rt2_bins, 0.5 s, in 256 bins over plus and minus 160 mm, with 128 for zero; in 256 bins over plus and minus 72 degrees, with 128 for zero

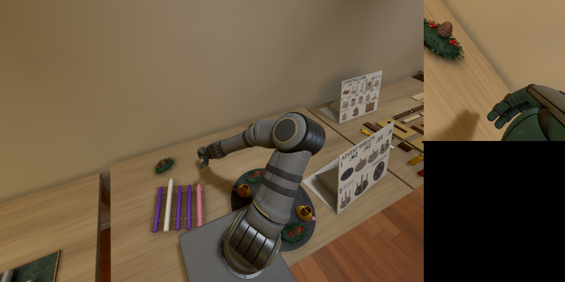R 471 -11 91, -1 0 -100, 98 18 -1, 40, tips 13 13 104, 18 65 106, 3 66 105. Base. Head -22 48. Camera 13 129 767, 62 -25 -74, -37 -93 0

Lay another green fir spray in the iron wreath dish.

0 175 226 133 128 128 131 130 128 128 128 128 128 128 128 128 128 128 128 128 128 128
